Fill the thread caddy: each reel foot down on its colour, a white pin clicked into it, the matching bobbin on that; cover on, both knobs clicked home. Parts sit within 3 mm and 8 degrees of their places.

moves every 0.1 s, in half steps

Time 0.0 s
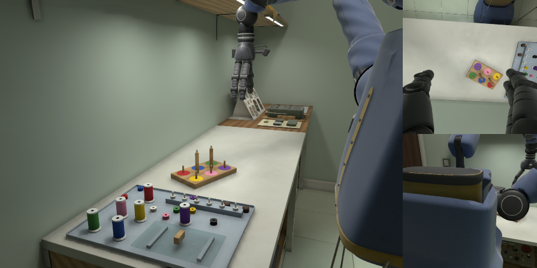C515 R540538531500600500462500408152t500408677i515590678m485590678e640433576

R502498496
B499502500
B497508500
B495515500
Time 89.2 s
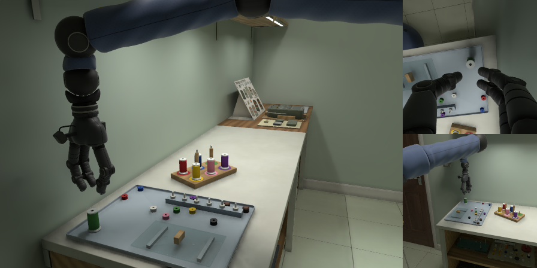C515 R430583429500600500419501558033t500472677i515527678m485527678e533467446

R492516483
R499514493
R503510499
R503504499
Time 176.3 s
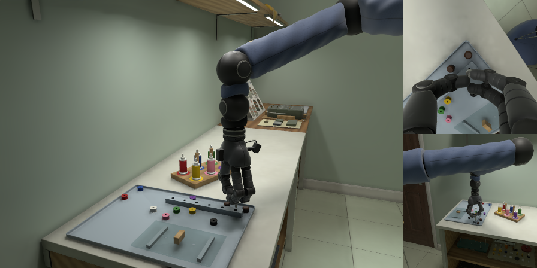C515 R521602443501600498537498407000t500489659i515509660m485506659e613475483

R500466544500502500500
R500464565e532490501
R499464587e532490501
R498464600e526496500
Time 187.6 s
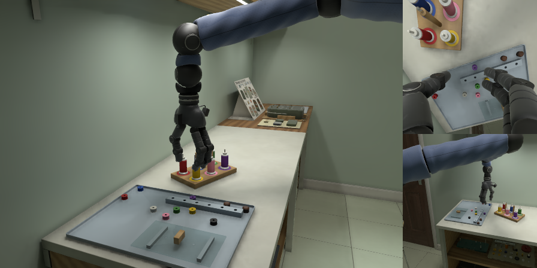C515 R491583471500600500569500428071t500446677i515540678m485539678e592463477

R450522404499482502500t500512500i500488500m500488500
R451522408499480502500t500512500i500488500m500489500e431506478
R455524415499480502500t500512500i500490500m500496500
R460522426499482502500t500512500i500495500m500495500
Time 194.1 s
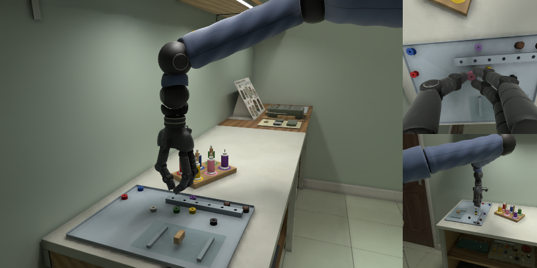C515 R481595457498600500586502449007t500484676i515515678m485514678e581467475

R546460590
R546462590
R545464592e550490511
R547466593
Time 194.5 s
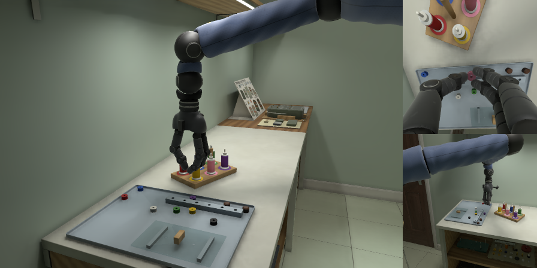C515 R489589474498600500586502449007t500484676i515515678m485514678e595465478

R546466594
R545470592
R546472590
R544476585e524498504
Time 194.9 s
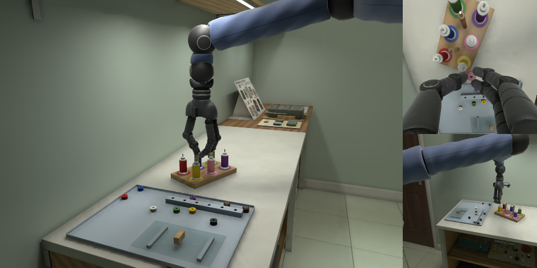C515 R500582496498600500586502449007t500484676i515515678m485514678e605465480

R539484576
R531490559503498499500
R524500541
R515506526
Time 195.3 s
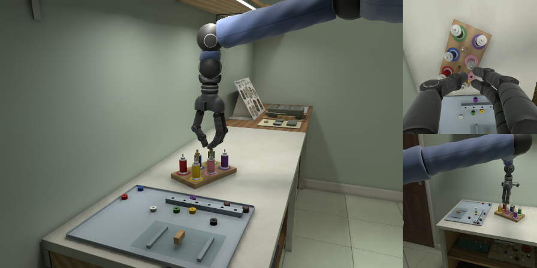C515 R507581510498600500586502450007t500484676i515515678m485514678e610464481

R508510512
R504512502
R500508496
R500504496
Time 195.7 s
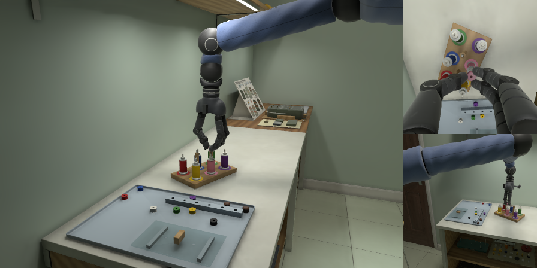C515 R508584512498600501586502450007t500484676i515515678m485514678e609466481

hold
R502496496
hold
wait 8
R502498496
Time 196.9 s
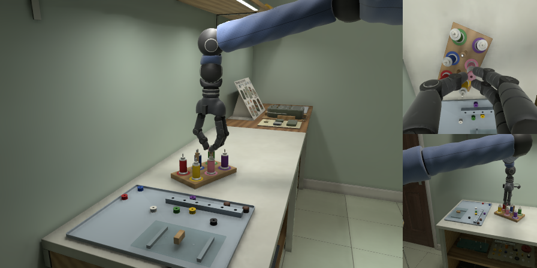C515 R508584512498600501586502450007t500484676i515515678m485514678e610466481

R502500496
R502502496
R502502496
R502504496
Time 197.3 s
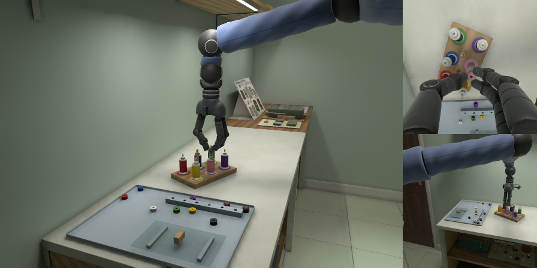C515 R508585511498600501586502450007t500484676i515515678m485514678e609466481

R502506496
R502508496
R502508496
R501508498
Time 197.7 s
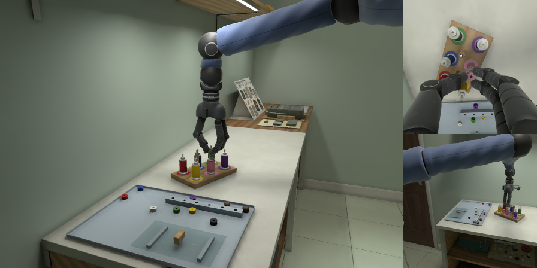C515 R508587511498600501586502450007t500484676i515515678m485514678e609467481

R501508498
R502508496
R502506496
R502504496
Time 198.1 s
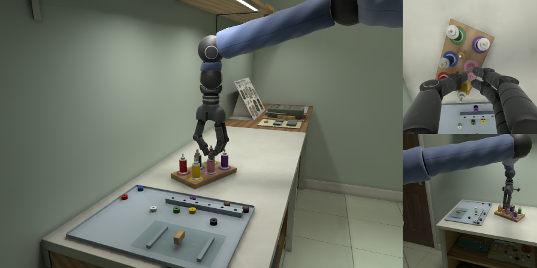C515 R508589511498600501586502450007t500484676i515515678m485514678e609468481

R501502498
R501496498
hold
hold
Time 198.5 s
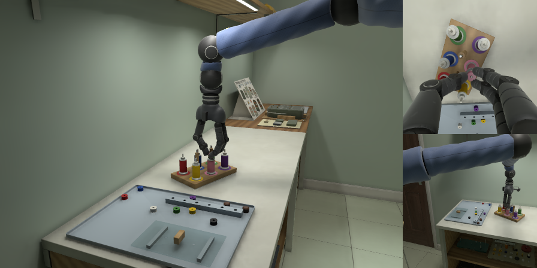C515 R507589511498600501586502450007t500484676i515515678m485513678e609468481

hold
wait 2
Rt500504499i500497499m500497499
Rt500501500i500499500m500499500
Rt500499500i500501500m500501500
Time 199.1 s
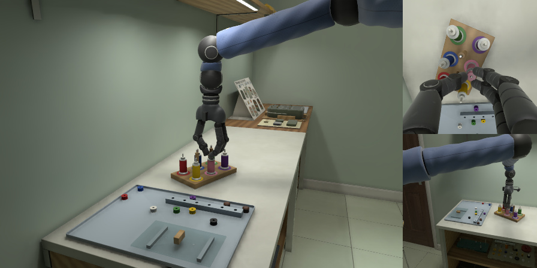C515 R508589511498600501586502450008t500484677i515515678m485514678e609468481

Rt500498500i500502500m500502500
Rt500497500i500504500m500504500
Rt500496500i500504500m500504500
Rm500504500
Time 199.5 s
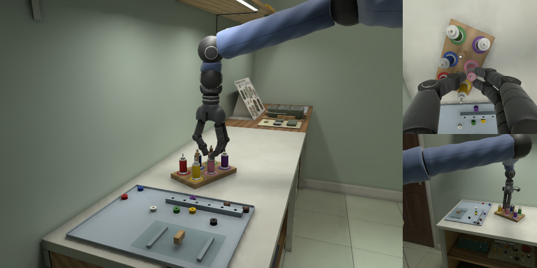C515 R508590511498600501586502450014t500481677i515518678m485517678e609468481

Rm500503500
hold
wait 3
R502484496
R502470496
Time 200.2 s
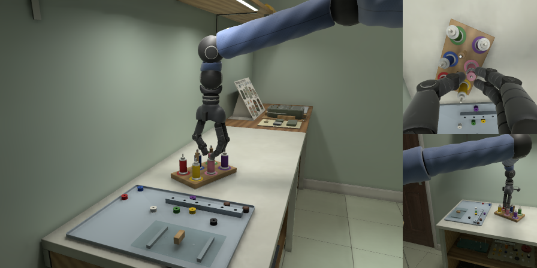C515 R508589511498600501586502450018t500479677i515520678m485520678e609468481

R502464496500502500500
R500464491500506500500
R491470476500510500500
R483476460500514500500t500498500i500502500m500502500
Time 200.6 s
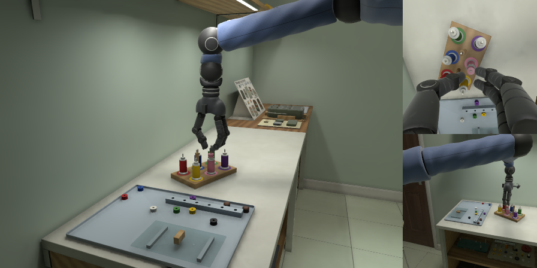C515 R507583510498600501585502447018t500479677i515520678m485520678e610466481

R476484439501520498500
R470488424500522500500e469496495
R461492409500524500500e466494494
R460498402500524500500e458498492
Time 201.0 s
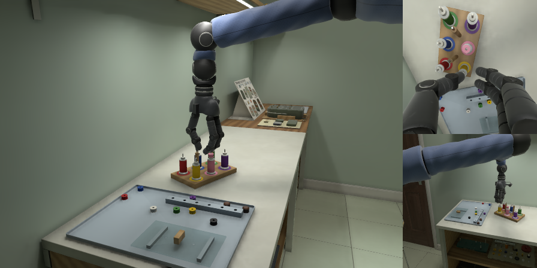C515 R501580498498600501577502436022t500477677i515522678m485522678e606465480

R459502399498524499500e451502492
R459506399498524499500e449504491
R457510398499524502500e448506490
R459516399499524502500e444512488
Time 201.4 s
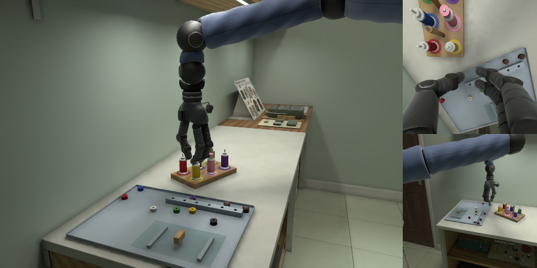C515 R491582475499600502562502422022t500477677i515522678m485522678e596464478

R458520401497524501500e438514486
R462526407498524499500e443514486
R467532416499522502500e445522487
R473534431499520502500e453524488
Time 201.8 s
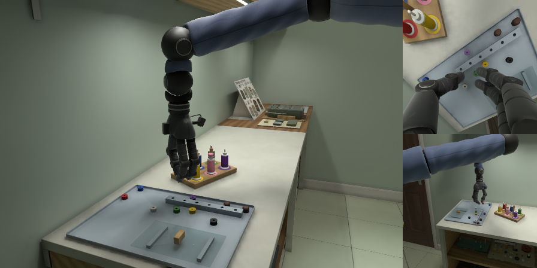C515 R483588456499600502548502412022t500477677i515522678m485522678e584467475

R483538455499516502500e465522491
R492536474500512500500e476526496
R499526488e489520500
R501516494499502502500
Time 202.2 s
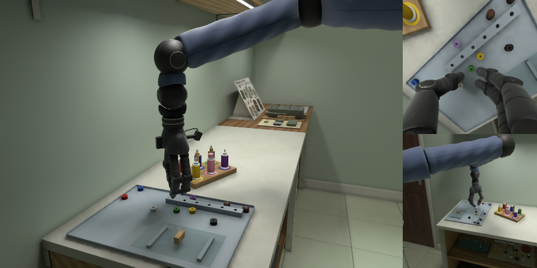C515 R480596449500600502540502408022t500477677i515522678m485522678e578470474

R502508496
R501502498
R501500498500500500500
hold
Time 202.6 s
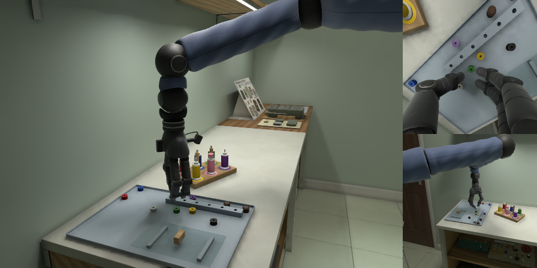C515 R480598449499600502540502408022t500477677i515522678m485522678e578471474

hold
hold
R502508496
R502522496
R501538498
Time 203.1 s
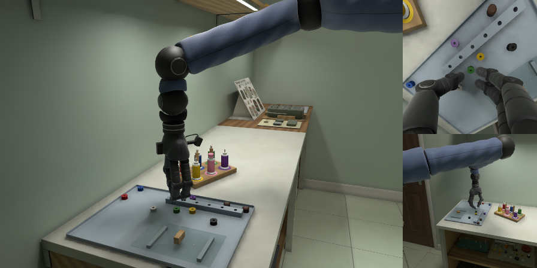C515 R480599449499600502540502408022t500477677i515522678m485522678e577473474

R501542498
R502538496
R502526496
R503516497
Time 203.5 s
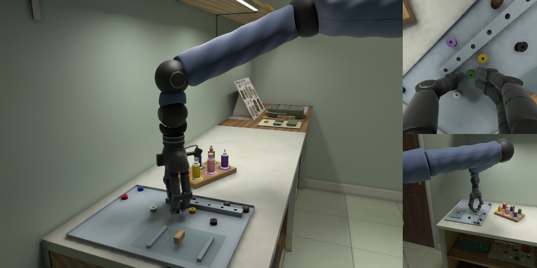C515 R480608449499600502540502408022t500477677i515522678m485522678e576477474

R503508499
R501502498
hold
hold
Rt500505500i500496500m500496500
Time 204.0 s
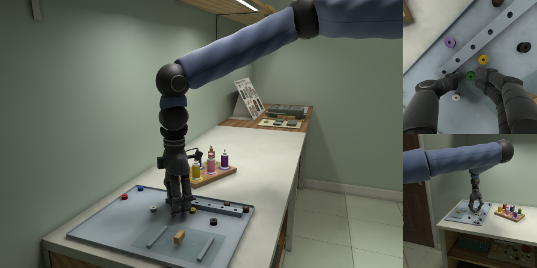C515 R480610449499600502540502408022t500477677i515522678m485521678e576478474

Ri500495500m500495500
Rt500505500i500495500m500495500
Rt500505500i500495500m500495500
Rt500505500i500495500m500495500
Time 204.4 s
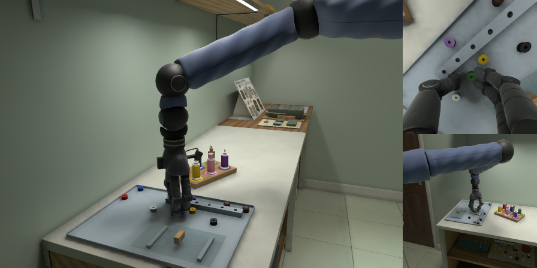C515 R480610449499600501540502408012t500483677i515517678m485517678e576478474

Rt500501500i500495500m500498500
Rt500503498i500499499m500498499
Rt500506497i500497498m500496498
Rt500507497
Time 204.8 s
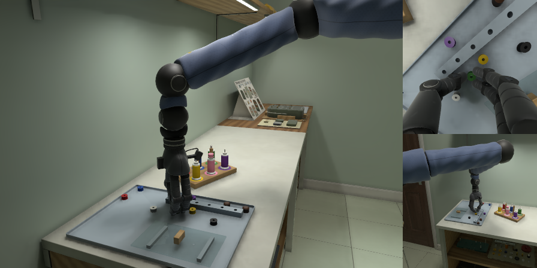C515 R480610449499600502540502408010t500483677i515515678m485516678e576478474

Ri500496499m500495499
hold
hold
R501486498m500496498e500494500
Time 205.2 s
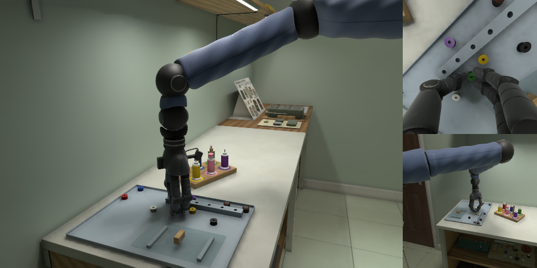C515 R480610449499600502540502408008t500484676i515515678m485515678e576478474

R501474498e499484497
R502460501500498500500e506482501
R505454509500496500500
R509448528500492500500
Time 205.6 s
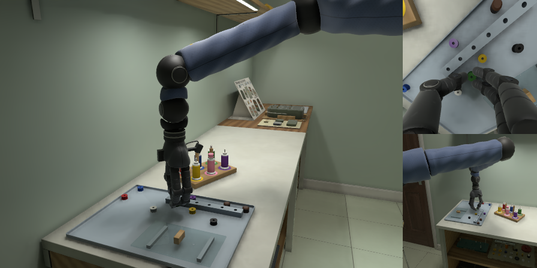C515 R480603450499600501541502409008t500484676i515515678m485515678e578474474

R518448549501488498500
R524448570501486498500
R529448583500486500500e547480512
R532452591500486500500e545482511
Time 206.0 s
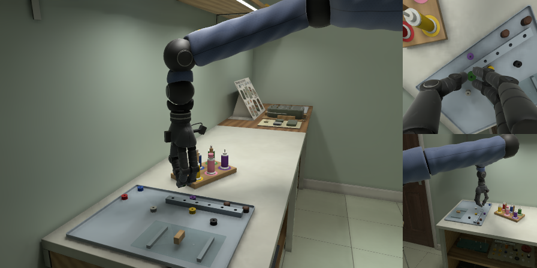C515 R485593464499600501549502413008t500484676i515515678m485515678e587469477

R533454595500486500500e544486510
R533460593501486498500e538490508
R534464598503486499500e534492506
R530464596503486499500e526494505
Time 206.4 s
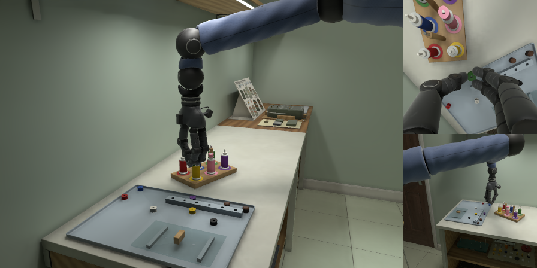C515 R492585484499600501558501418008t500484676i515515678m485515678e597466479

R534466598503486499500e524492504
R534470598500486500500
R534474598500486500500
R535476600503484499500
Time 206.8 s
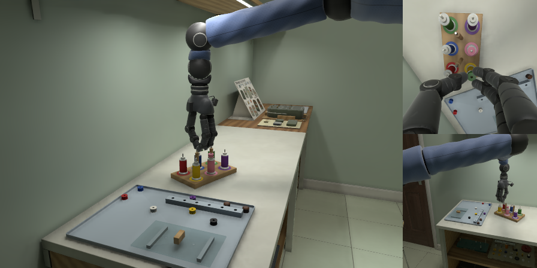C515 R499579505498600500566501425008t500484676i515515678m485515678e603465480

R535480600503484499500
R534486598503486499500e490498498
R531490592502486501500
R527498582503486499500
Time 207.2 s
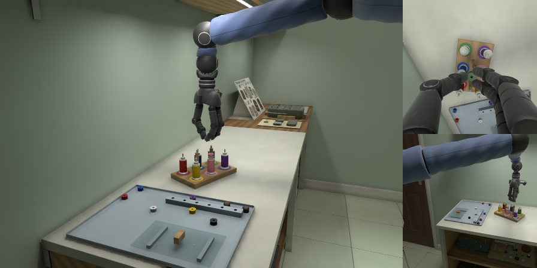C515 R506577526498600500574501433008t500484676i515515678m485515678e603464480

R524508565503486499500
R516518542503488499500
R511522525502492501500
R505520509
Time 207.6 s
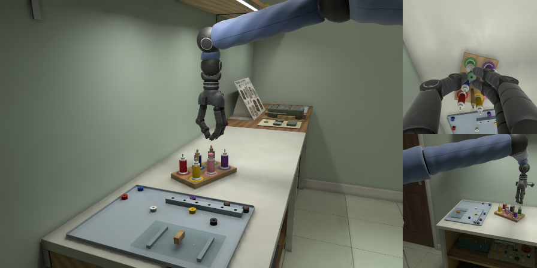C515 R509581537499600500580501439008t500484676i515515678m485515678e601466480

R502514501
R500508496
R500502496
R502498496502500501500
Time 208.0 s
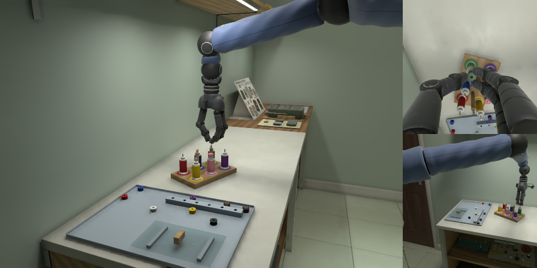C515 R509584537499600500580501440008t500484676i515515678m485515678e601468480

hold
hold
hold
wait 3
R500496496
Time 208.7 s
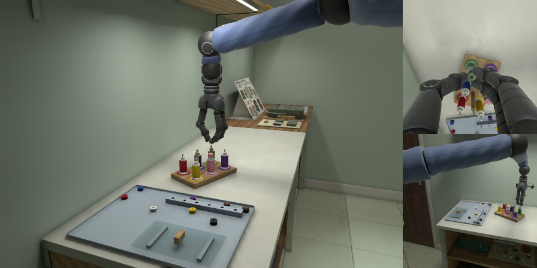C515 R509584537498600501580502440008t500484676i515515678m485515678e601468480

hold
hold
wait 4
Ri500496498
hold
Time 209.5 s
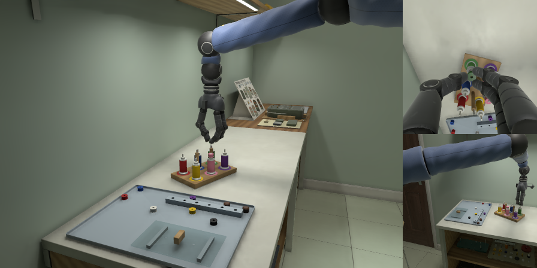C515 R509584537498600501580502440008t500484676i515514678m485515678e601468480

hold
R502500496
R502502496
R502502496
